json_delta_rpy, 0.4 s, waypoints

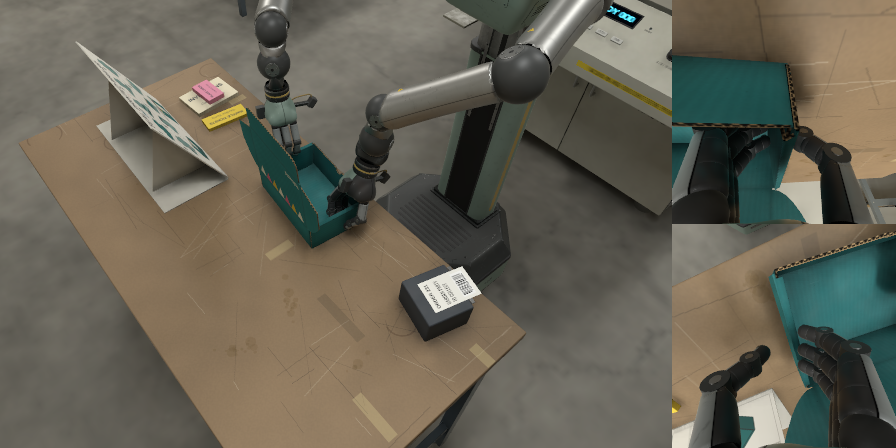R 611 -135 88, 7 15 -99, 29 94 16, 31, tips 0 -25 145, 23 25 147, 0 24 146, -23 23 146. L 618 127 38, 38 4 -92, 8 99 7, 16, tips 0 8 144, 23 -27 146, 0 -25 146, -23 -22 146. Base. Camera 1144 722 1053, -39 -47 -79, -78 63 1

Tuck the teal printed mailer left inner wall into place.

{"right": {"position": {"x": -0.5, "y": -1.4, "z": -17.6}, "rotation": {"roll": -1.5, "pitch": 2.1, "yaw": -0.6}, "thumb": {"thumb_x": 0.0, "thumb_y": -0.1, "thumb_z": -0.1}, "index": {"index_x": 0.0, "index_y": -0.1, "index_z": 0.1}, "middle": {"middle_x": 0.0, "middle_y": -0.2, "middle_z": -0.1}, "ring": {"ring_x": 0.0, "ring_y": 20.1, "ring_z": 4.9}}, "left": {"position": {"x": 1.5, "y": -2.1, "z": -1.2}, "rotation": {"roll": -0.1, "pitch": 0.1, "yaw": -0.1}, "grip": 0.00, "thumb": {"thumb_x": 0.0, "thumb_y": -20.3, "thumb_z": -10.6}, "index": {"index_x": 0.0, "index_y": 11.6, "index_z": -3.0}, "middle": {"middle_x": 0.0, "middle_y": 11.6, "middle_z": -2.4}, "ring": {"ring_x": 0.0, "ring_y": 13.8, "ring_z": -3.8}}, "base": {"forward": -0.4, "left": -0.2, "turn_left": 0.0}}
